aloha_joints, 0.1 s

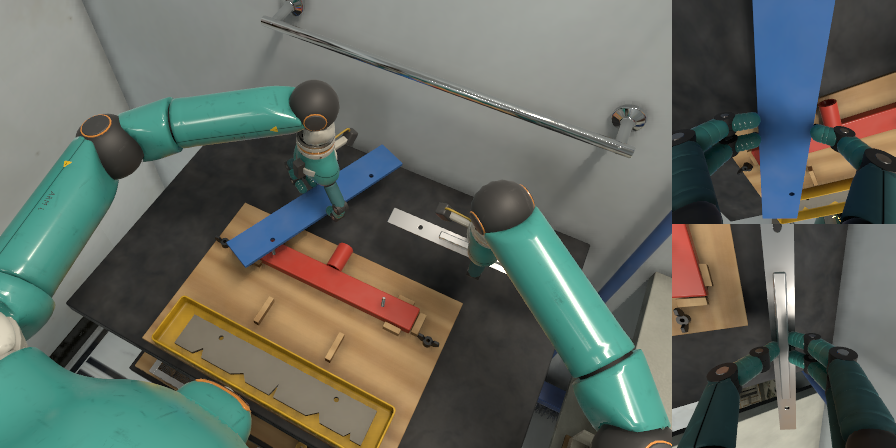R joints 92 66 -55 101 76 -89 54, 581 -215 146, 34 1 -94, 94 1 34, 6, tips 0 -12 145, 12 11 147, -12 11 146. L joints 102 41 -64 77 -93 97 -55, 565 81 105, 0 0 -100, -39 -92 0, 49, tips 0 35 132, 12 -31 131, -12 -31 131. Torso joints 432. Base. Camera 81 -226 916, 47 26 -84, 48 -87 0
[1.774, 0.711, -1.120, 1.344, -1.627, 1.697, -0.964, 0.39, 0.000, 0.035, 0.132, 0.012, -0.031, 0.131, -0.012, -0.031, 0.131, 1.604, 1.144, -0.961, 1.767, 1.330, -1.550, 0.948, 0.05, 0.000, -0.012, 0.145, 0.012, 0.011, 0.147, -0.012, 0.011, 0.146, 0.432, 0.000, 0.000, 0.000]

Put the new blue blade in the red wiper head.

[1.765, 0.713, -1.112, 1.424, -1.623, 1.705, -0.598, 0.27, 0.000, 0.020, 0.126, 0.012, -0.020, 0.128, -0.012, -0.020, 0.127, 1.604, 1.144, -0.961, 1.767, 1.330, -1.551, 0.948, 0.00, 0.000, 0.008, 0.135, 0.012, -0.005, 0.140, -0.012, -0.006, 0.138, 0.432, 0.000, 0.000, 0.000]
